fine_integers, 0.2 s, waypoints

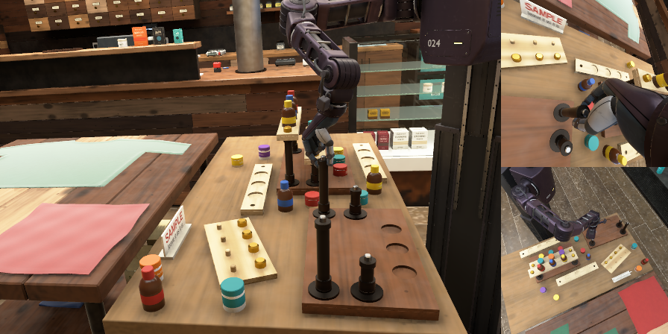R 464 -57 156, -7 30 -95, 24 -92 -31, 12, tips 13 22 104, 13 54 105, 5 38 53, -8 35 47, -18 35 43. Base. Camera 1058 611 477, -48 -81 -34, -84 54 -7
46372,-5703,15554,-28058,-3625,502,1206,1313,2151,10417,1311,5442,10517,533,3793,5280,-814,3525,4744,-1831,3517,4268,0,0,0

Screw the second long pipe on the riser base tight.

46311,-5626,15507,-27705,-5818,860,1256,1313,1951,10417,1311,5642,10517,531,3743,5335,-823,3494,4781,-1792,3476,4296,-4,2,1
